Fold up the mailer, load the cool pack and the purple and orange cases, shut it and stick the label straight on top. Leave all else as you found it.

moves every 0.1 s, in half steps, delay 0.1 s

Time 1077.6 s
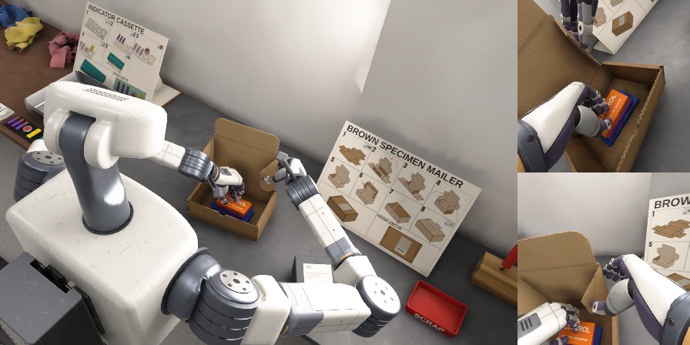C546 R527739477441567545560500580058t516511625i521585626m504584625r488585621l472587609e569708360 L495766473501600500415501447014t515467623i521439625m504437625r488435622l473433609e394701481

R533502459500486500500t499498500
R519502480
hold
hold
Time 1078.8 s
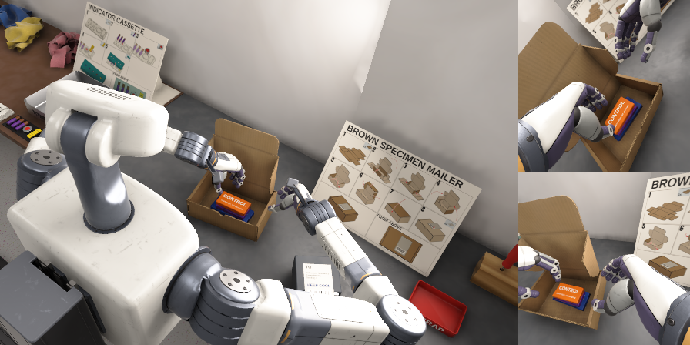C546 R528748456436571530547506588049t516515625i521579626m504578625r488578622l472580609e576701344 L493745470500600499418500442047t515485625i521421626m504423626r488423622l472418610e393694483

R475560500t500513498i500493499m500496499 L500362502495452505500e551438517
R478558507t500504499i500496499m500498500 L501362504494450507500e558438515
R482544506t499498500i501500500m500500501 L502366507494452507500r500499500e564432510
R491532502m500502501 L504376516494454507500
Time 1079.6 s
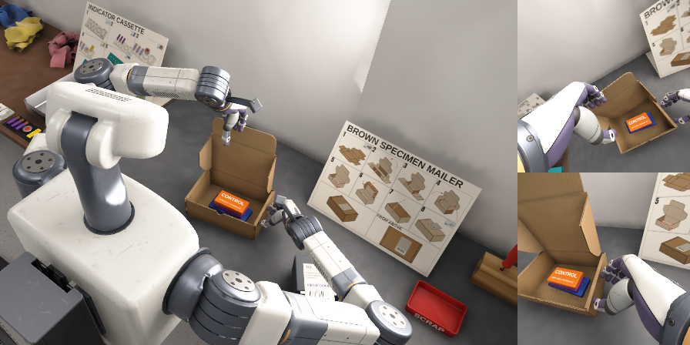C546 R523763456436572527546507589044t515517624i521576625m504576625r488577622l472579609e572709345 L496701479495599490460489409059t515490624i521416625m504416625r488415621l473413609e411672487

L549504615493500502500e530490497
L547506609493500502500
L531504572
L513504530
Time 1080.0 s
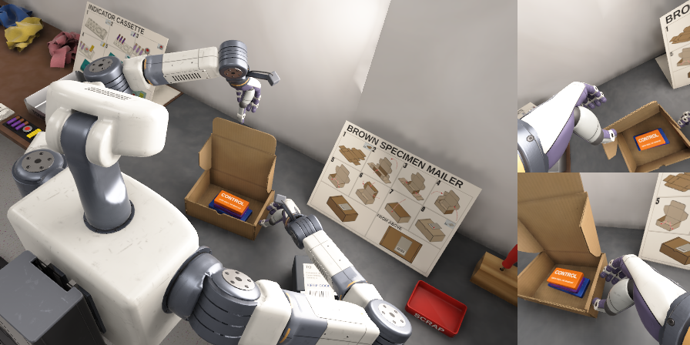C546 R523762456436572527546507589044t515517624i521577625m504576625r488577622l472579609e572709346 L505701501493598484462482409059t515490624i521416625m504416625r488415621l473413609e417670486

hold
hold
hold
hold
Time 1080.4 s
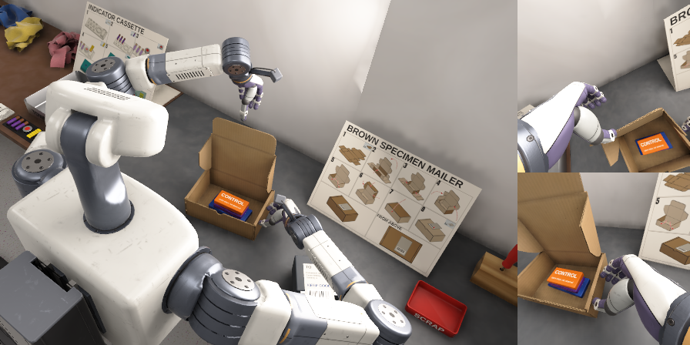C546 R523762456436572527546507589044t515517624i521577625m504576625r488577622l472579609e572709346 L506701503493599484461483409059t515490624i521416625m504416625r488415621l473413609e419670486

R500500500
L499500498
R499498498
hold
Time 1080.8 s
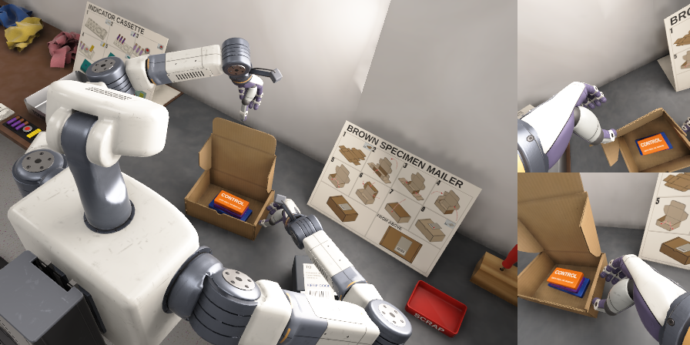C546 R523762456436572527546507589044t515517624i521577625m504576625r488577622l472579609e572709346 L506702502493599484461483409059t515490624i521416625m504416625r488415621l473413609e418670486

hold
hold
R502486500
R500472500 L500502500
R493476504 L496512507
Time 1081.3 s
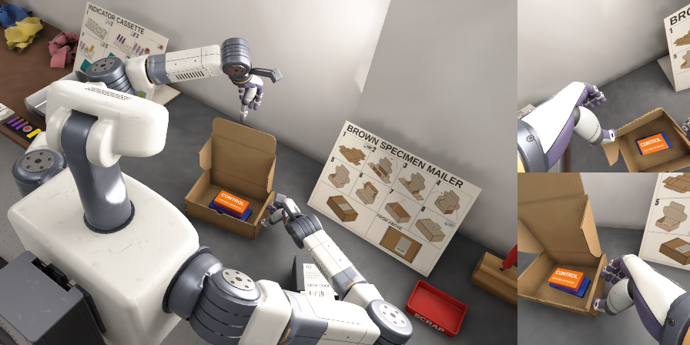C546 R523761456436572527546507589044t515517624i521577625m504576625r488577622l472579609e572708345 L506702502493599484461483409059t515490624i521416625m504416625r488415621l473413609e418670486

R484492506 L493524513498502500500
R486508507 L495528513
R495516503 L498524510
R500520500 L499518504
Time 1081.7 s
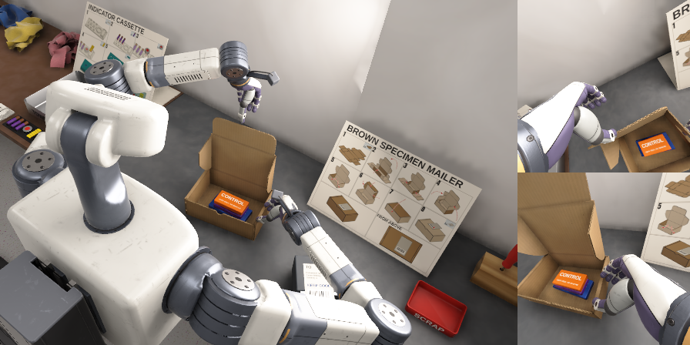C546 R521759457436572527546507589044t515517624i521576625m504576625r488577622l472579609e572709346 L505706504493598484460482410059t515490624i521416625m504416625r488415621l473413609e417672486

R500524498 L499514498
R499524498 L495510486
Rt497501500 L489506477
R496520499496500499500t496501500 L485504469
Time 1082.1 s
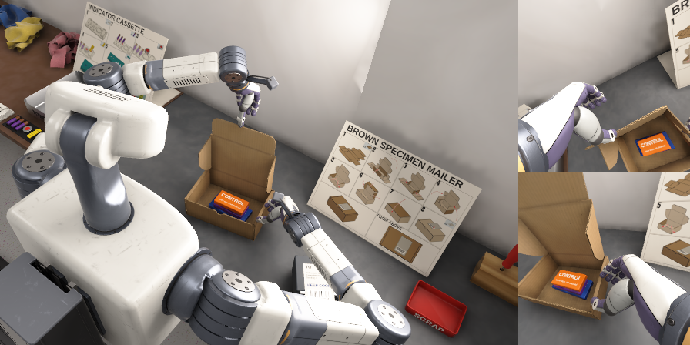C546 R521760457436571528546506589045t518517624i522576625m504576625r488577622l472579609e572709346 L504708502494598484460483410059t515490624i521416625m504416625r488415621l473413609e416674486

Rt495501501 L484506467500500502500
Rt494501501 L484508467
Rt494502500i499501501 L485510469
Rt493501500i498500501 L486512472
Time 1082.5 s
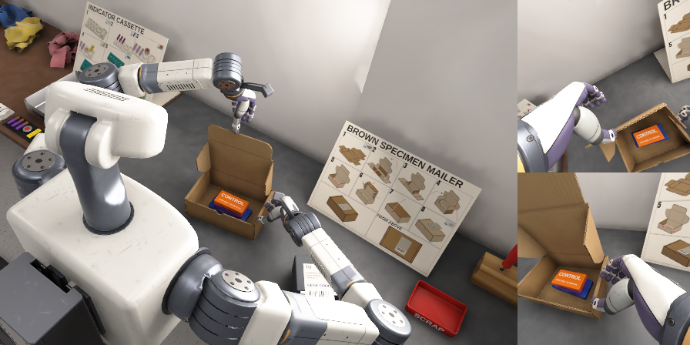C546 R521760457435571528545507589044t518517625i522576625m504576625r488577622l472579609e572709346 L501708495493598484461483410059t515490624i521416625m504416625r488415621l473413609e413675487

R496522501 L488516474
Rt493501499 L492522482t501500501
L494530490e492508500
L498540500t501498501e492510500
